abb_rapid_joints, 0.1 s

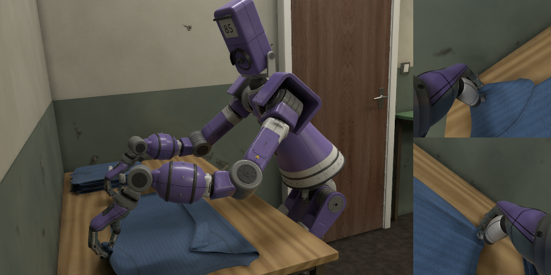R joints 70 17 -30 71 25 -66 12, 669 -147 835, 2 1 -100, 98 17 2, 0, tips 16 43 122, 22 58 126, 4 57 124, -13 53 121. L joints 69 35 -22 69 32 -65 15, 661 363 864, 3 0 -100, -99 -17 -3, 0, tips 17 -44 122, 21 -59 125, 5 -58 124, -13 -55 122. Torso joints 426. Base. Camera 520 1320 1361, -16 -96 -21, -98 18 -7
T_ROB_R: MoveAbsJ [69.6,16.9,-29.8,70.6,24.9,-65.6,12.1], vmax, fine, tool0;
T_ROB_R: g_MoveTo 0.0;
T_ROB_R: Set_thumb [16.3,43.0,122.4];
T_ROB_R: Set_index [21.6,58.1,125.5];
T_ROB_R: Set_middle [3.7,56.9,124.4];
T_ROB_R: Set_ring [-12.6,52.6,121.4];
T_ROB_L: MoveAbsJ [69.3,35.2,-22.3,68.5,32.0,-65.2,15.2], vmax, fine, tool0;
T_ROB_L: g_MoveTo 0.0;
T_ROB_L: Set_thumb [16.6,-44.0,121.5];
T_ROB_L: Set_index [20.9,-59.0,124.9];
T_ROB_L: Set_middle [4.5,-58.4,124.1];
T_ROB_L: Set_ring [-12.7,-55.1,121.7];
Set_torso [425.5];
Set_base [0.0,0.0,0.0];

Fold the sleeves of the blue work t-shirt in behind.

T_ROB_R: MoveAbsJ [68.5,17.9,-29.4,74.3,24.5,-66.5,13.1], vmax, fine, tool0;
T_ROB_R: Set_thumb [17.2,57.1,116.0];
T_ROB_R: Set_index [20.4,45.2,120.6];
T_ROB_R: Set_middle [4.8,52.8,122.3];
T_ROB_L: MoveAbsJ [67.0,37.6,-20.9,75.7,32.4,-68.3,17.6], vmax, fine, tool0;
T_ROB_L: Set_thumb [16.9,-55.9,116.4];
T_ROB_L: Set_index [20.3,-48.0,120.8];
T_ROB_L: Set_middle [3.9,-55.0,122.9];
T_ROB_L: Set_ring [-12.7,-55.0,121.7];
Set_base [-0.1,0.0,0.0];
